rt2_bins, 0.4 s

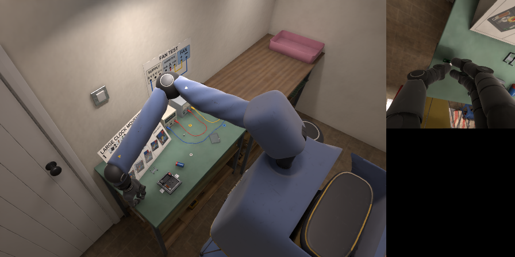R 578 244 49, 0 -16 -99, 42 -90 14, 0, tips 0 -10 176, 15 10 178, -15 9 177. Base. Camera 2 434 1233, 44 -48 -76, -74 -68 -1

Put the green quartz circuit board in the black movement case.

0 128 127 130 128 128 124 255 128 128 128 128 128 128 128 128 128 128 128 128
